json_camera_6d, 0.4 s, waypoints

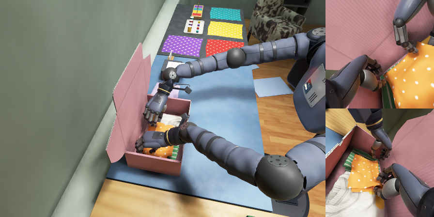R -27 64 932, -11 80 59, -51 47 -73, 22, tips 15 28 124, 21 66 125, 4 65 125, -12 66 122, -27 68 109. L -65 167 836, -32 68 65, 92 38 5, 23, tips 15 -28 125, 21 -65 125, 4 -66 125, -13 -66 122, -28 -68 110. Base. Camera 1588, -1 -68 -73
{"right": {"position": [-0.027, 0.064, 0.932], "rotation": [0.856, 0.378, -0.353, -0.506, 0.466, -0.726], "gripper": 0.022, "thumb": [0.015, 0.028, 0.124], "index": [0.021, 0.066, 0.125], "middle": [0.004, 0.065, 0.125], "ring": [-0.012, 0.066, 0.122], "little": [-0.027, 0.068, 0.109]}, "left": {"position": [-0.065, 0.167, 0.836], "rotation": [0.215, -0.620, 0.755, 0.922, 0.384, 0.052], "gripper": 0.023, "thumb": [0.015, -0.028, 0.125], "index": [0.021, -0.065, 0.125], "middle": [0.004, -0.066, 0.125], "ring": [-0.013, -0.066, 0.122], "little": [-0.028, -0.068, 0.110]}, "base": [0.000, 0.000, 0.000]}

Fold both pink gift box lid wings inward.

{"right": {"position": [0.009, -0.035, 0.869], "rotation": [0.565, 0.595, -0.572, -0.793, 0.198, -0.576], "gripper": 0.023, "thumb": [0.015, 0.028, 0.124], "index": [0.021, 0.065, 0.125], "middle": [0.004, 0.065, 0.125], "ring": [-0.012, 0.066, 0.122], "little": [-0.027, 0.068, 0.109]}, "left": {"position": [-0.042, 0.104, 0.742], "rotation": [0.314, -0.713, 0.627, 0.905, 0.424, 0.028], "gripper": 0.022, "thumb": [0.015, -0.028, 0.124], "index": [0.021, -0.065, 0.125], "middle": [0.004, -0.066, 0.126], "ring": [-0.012, -0.066, 0.122], "little": [-0.028, -0.068, 0.110]}, "base": [0.000, 0.000, 0.001]}
